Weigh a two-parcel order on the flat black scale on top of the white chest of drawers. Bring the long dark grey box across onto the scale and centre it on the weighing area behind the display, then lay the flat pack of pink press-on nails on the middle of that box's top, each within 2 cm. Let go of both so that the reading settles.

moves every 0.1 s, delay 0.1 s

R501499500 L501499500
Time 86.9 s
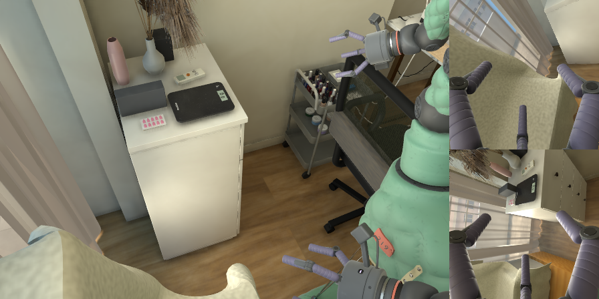C549 R582653472419549532554542573102e610552407 L533658316422540548558518580102e629561276

R501501500 L501501500
R501506500e500508500 L501506500e499508500
R502514500e500516500 L502514500e500516500
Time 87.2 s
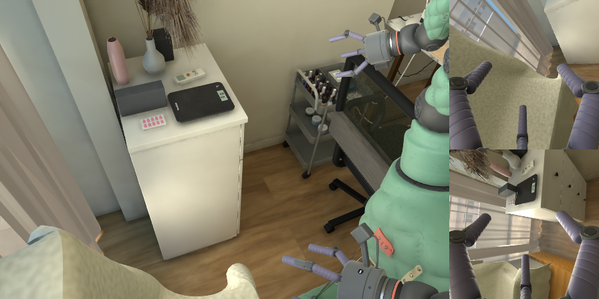C549 R582654472419549532554542573102e610552408 L533658316422540548558518580102e629562276

R502523500e500524501 L502523500e499524500
R502530500e502529505 L502530500e496530499
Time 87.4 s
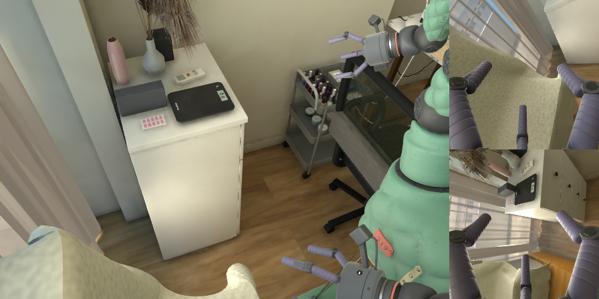C549 R582655472419549532554542573102e610554408 L533660316422540548558518579102e629563276

R501529500e501528504 L501529500e497529499
R501529500e501529503 L501528500e498530499
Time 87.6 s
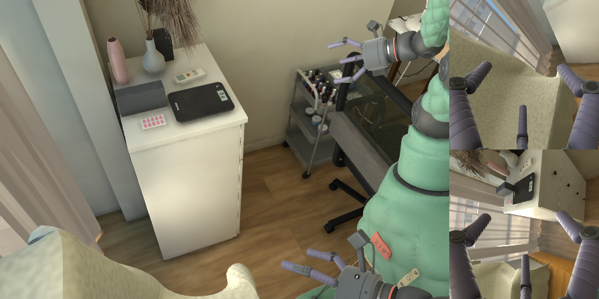C549 R582660472419549532554542573102e610558408 L534665316422540548558518579102e629568275

R501528500e500529500 L501528500e499530500
R501529500e500530501 L501529500e499530500
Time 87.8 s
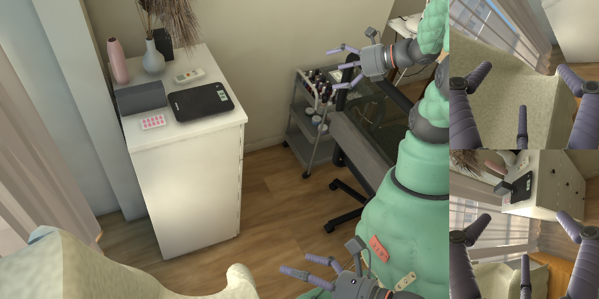C549 R582665472419549532554542573102e610563409 L534669316422540548558518579102e628572275

R501529500e500530500 L501529500e499531500
R501529500e500531500 L501528499e500531500
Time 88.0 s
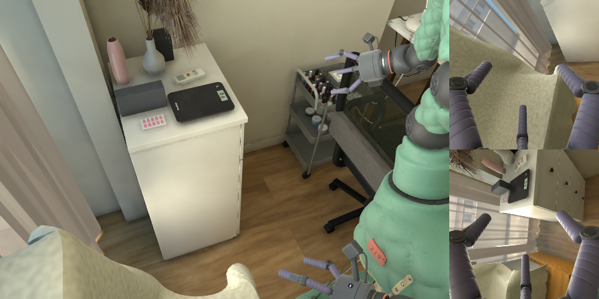C549 R582670472419549532554542573102e610567409 L534674316422540548558518579102e628577275

R502530499e500531500 L501529500e500531500
R502528499e500530498 L501527500e501530500
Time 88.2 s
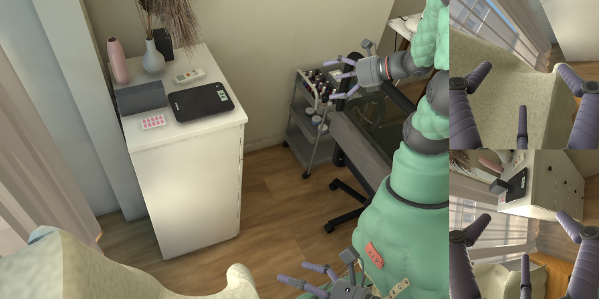C549 R582675472419549532554542573102e610572409 L533679316422540548558518579102e628582275

R502522500e498528494 L501522500e504526501
R501513500e498520493 L501513500e504518502
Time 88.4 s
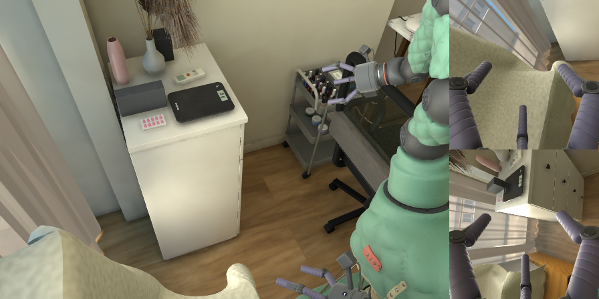C549 R582680472419549532554542573102e610577409 L533684316422540548558518579102e628587275

hold
hold
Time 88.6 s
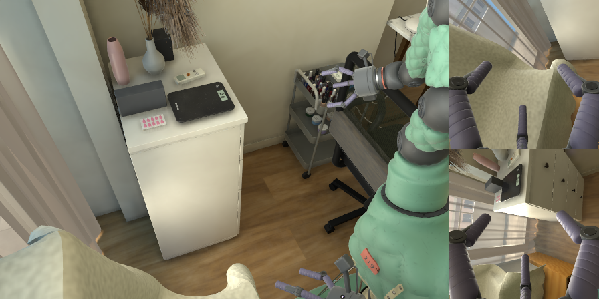C549 R582682472419549532554542573102e610581408 L533687316422540548558518580102e629591276

hold
R493501504501498500500
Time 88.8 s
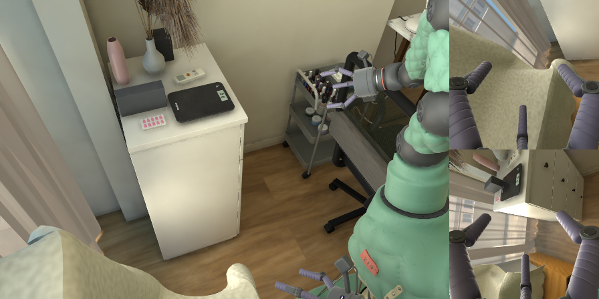C549 R582683472419549532554542573102e610582407 L533687316422540548558518580102e630591276

R482501509502496500500
R468502516503493499500
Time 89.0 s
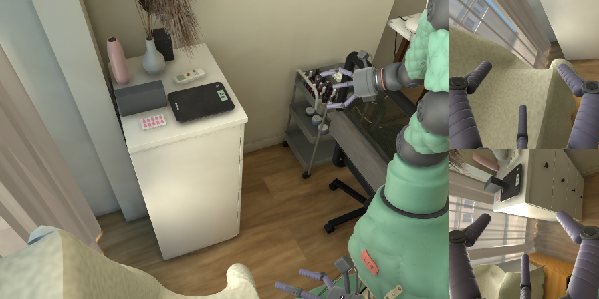C549 R582683472419549532554542573102e610582407 L533688316422540548558518580102e630591276

R456502521505491499500
R447502525506489498500
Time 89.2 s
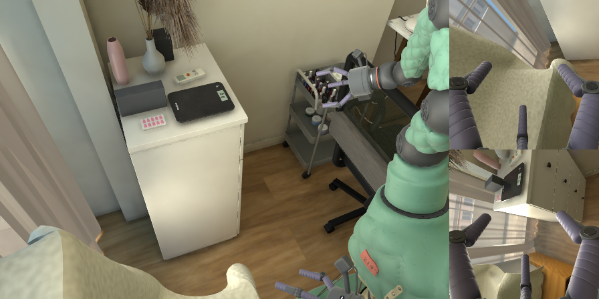C549 R578684474418549530552541575102e612582409 L533688316422540548558518580102e630591276

R441503527506489498500
R439503528506488498500
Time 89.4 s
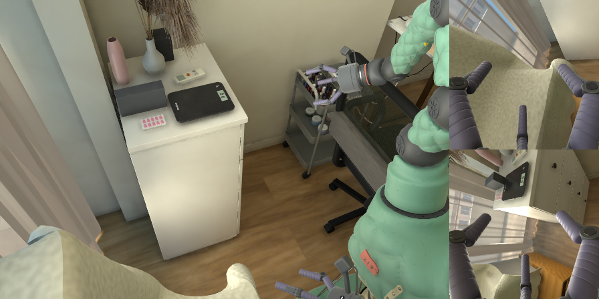C549 R570684478417549527548538579102e614583413 L533688316422540548558518579102e630591276

R438503528507488499500
R438502529507488499500
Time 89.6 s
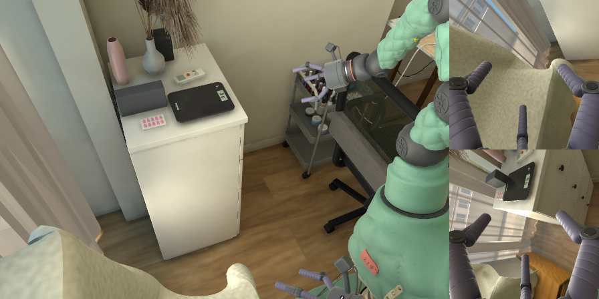C549 R560685482416549523543535584102e615584419 L533688316422540548558518579102e630591276

R437502528507488499500
R437503527507487498500
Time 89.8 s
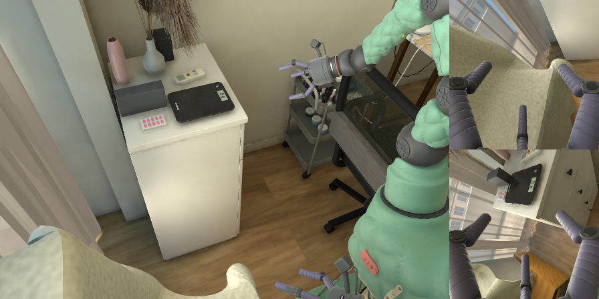C549 R552686486415549520539532587102e614586425 L533688316422540548558518579102e630591276

R437504526507487498500
R437504525507487499500
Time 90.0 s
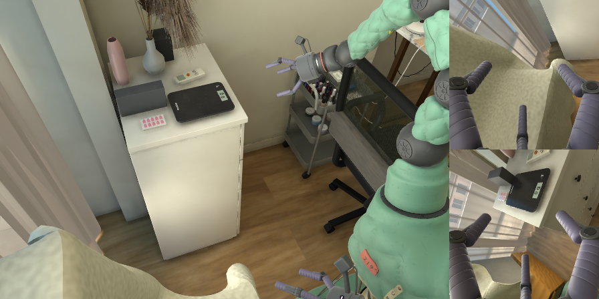C549 R540687491414549514531528591102e611588432 L533688316422540548558518579102e630591276

R436505523507488499500
R436506521507488499500
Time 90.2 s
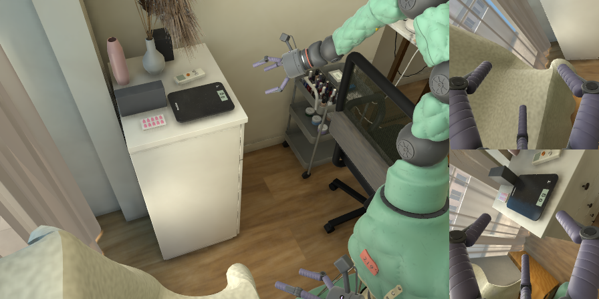C549 R529688496414550510524524594102e608591438 L533688316422540548558518579102e630591276

R435508518507488499500
R435509516507488499500
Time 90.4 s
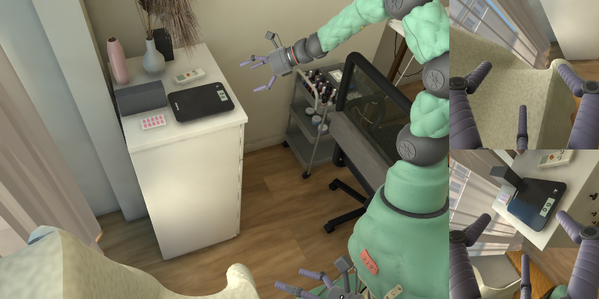C549 R519689499414550506518521596102e603595444 L533688316422540548558518579102e630591276

R434510513507488499500
R434511511507488498500
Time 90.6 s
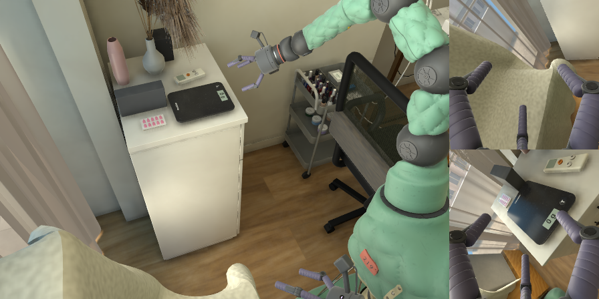C549 R508690502414551501512517598102e598600449 L533688316422540548558518580102e630591276

R434511509507488498500
R434512507507488498500
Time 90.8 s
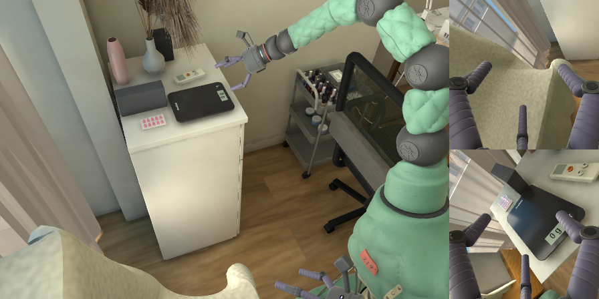C549 R498693504414552497505513599102e592605453 L533688316422540548558518580102e630591276

R434514506507488499500
R435514504507488499500
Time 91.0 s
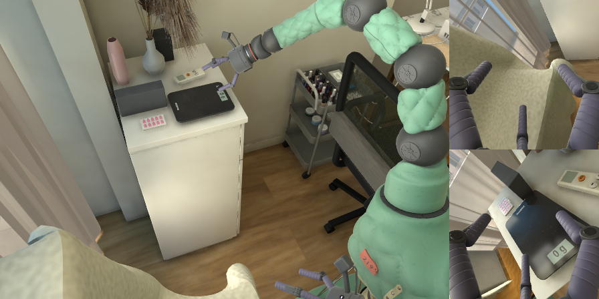C549 R489694505415553494500511599102e586610457 L533688316422540548558518580102e630591276

R437514502507488499500
R446512502506490499500
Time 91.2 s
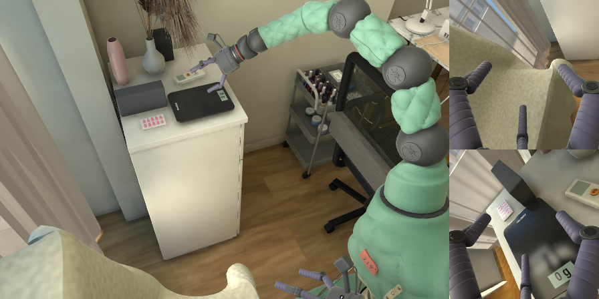C549 R476697506417554489491506599102e579617460 L533688316422540548558518580102e630591276

R457510501505492499500
R474506500
